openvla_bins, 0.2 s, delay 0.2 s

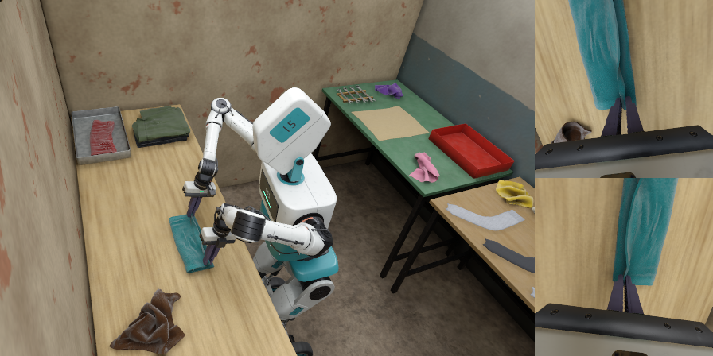R -335 156 1753, -36 77 53, -85 -4 -53, 4. L -233 324 1576, -36 77 53, 85 4 53, 10. Base. Camera 2134, 11 -75 -66

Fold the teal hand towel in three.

133 127 130 132 135 121 74 133 127 130 132 135 121 75 128 128 128
